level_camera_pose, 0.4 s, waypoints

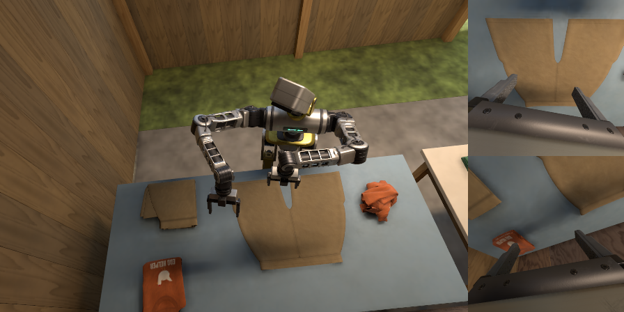R -119 1152 412, -6 91 -42, 99 0 -14, 110. L 145 1141 532, 0 100 0, 99 0 -14, 110. Base. Camera 1426, -6 85 52, 100 6 0
R470788353494591458599500486110 L536785383500600500599500486110 B500500500

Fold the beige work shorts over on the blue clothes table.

B506500500
